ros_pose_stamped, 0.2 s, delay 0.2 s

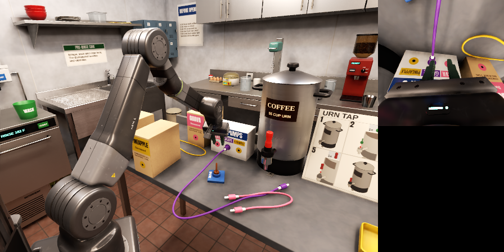R 602 355 936, 31 31 -90, -73 68 -2, 30. Camera 182 -461 1396, 29 88 -38, 94 -33 -4
pose: {position: {x: 0.6016, y: 0.3554, z: 0.9360}, orientation: {x: -0.392, y: 0.892, z: 0.082, w: 0.208}}
gripper: {position: 0.0304}

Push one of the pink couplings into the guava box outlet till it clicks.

pose: {position: {x: 0.5628, y: 0.3386, z: 0.9540}, orientation: {x: -0.586, y: 0.779, z: 0.130, w: 0.183}}
gripper: {position: 0.0334}
